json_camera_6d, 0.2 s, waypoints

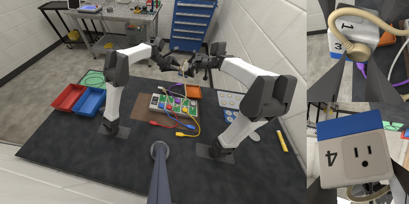R 214 -220 677, -79 -16 59, -32 93 -17, 71. L 164 -225 671, 80 34 49, -31 94 -16, 33. Camera 633, 0 -56 -83
{"right": {"position": [0.214, -0.220, 0.677], "rotation": [0.526, 0.327, 0.785, -0.321, 0.931, -0.173], "gripper": 0.071}, "left": {"position": [0.164, -0.225, 0.671], "rotation": [0.516, 0.024, -0.856, -0.307, 0.938, -0.159], "gripper": 0.033}}

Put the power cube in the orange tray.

{"right": {"position": [0.214, -0.221, 0.676], "rotation": [0.521, 0.322, 0.791, -0.321, 0.932, -0.168], "gripper": 0.063}, "left": {"position": [0.164, -0.226, 0.671], "rotation": [0.513, 0.030, -0.858, -0.305, 0.941, -0.149], "gripper": 0.024}}
